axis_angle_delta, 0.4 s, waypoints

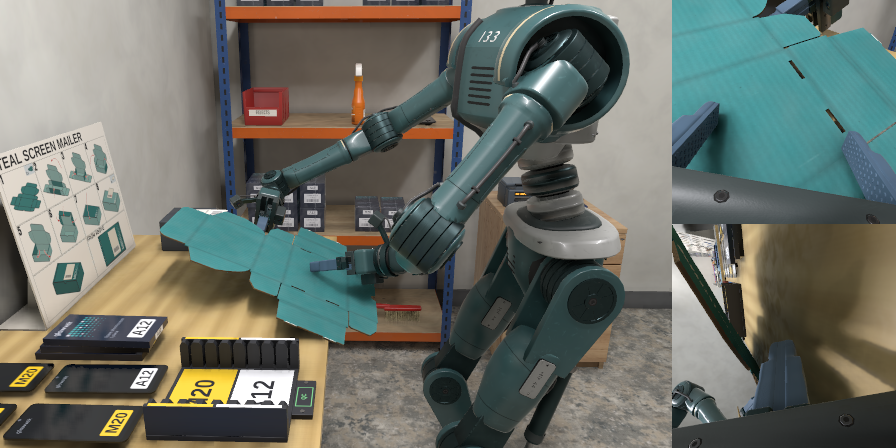R 561 -147 826, 10 92 -38, 19 -39 -90, 0. L 387 -49 800, 80 -52 -30, -60 -76 -26, 110. Base. Camera 364 1083 1252, 1 -95 -30, -100 -2 0

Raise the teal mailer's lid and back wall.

right position: 0.6 4.0 1.7; rotation: 0.85 -0.45 0.27 5.0
left position: 0.3 0.1 -0.5; rotation: 0.09 0.99 0.12 5.1
base: 0.0 0.0 0.0
